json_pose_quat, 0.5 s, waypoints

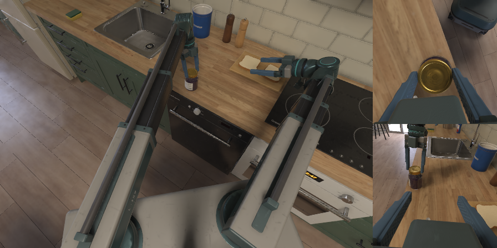R 588 -412 1147, 68 60 -43, 66 -75 0, 80. L 733 -159 1018, -21 -12 -97, -50 87 0, 59. Camera 24 -13 1694, 52 -9 -85, -17 -99 0
{"right": {"position": [0.588, -0.412, 1.147], "rotation": [0.190, -0.790, -0.299, -0.501], "gripper": 0.080}, "left": {"position": [0.733, -0.159, 1.018], "rotation": [0.115, 0.255, -0.960, 0.030], "gripper": 0.059}}

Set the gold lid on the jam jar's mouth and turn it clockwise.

{"right": {"position": [0.591, -0.413, 1.145], "rotation": [0.190, -0.791, -0.298, -0.500]}, "left": {"position": [0.737, -0.156, 1.016], "rotation": [0.109, 0.028, -0.994, 0.000], "gripper": 0.080}}
